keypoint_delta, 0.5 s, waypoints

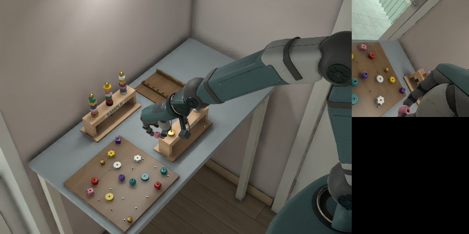R -40 933 781, 4 99 12, -95 0 31, 6, tips 15 31 125, 16 61 127, 7 44 67. Base. Camera 1090, 1 74 67, 100 -2 0

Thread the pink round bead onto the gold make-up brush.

R531456562498499499512499500t502508498i501493498m500500500 B500500500
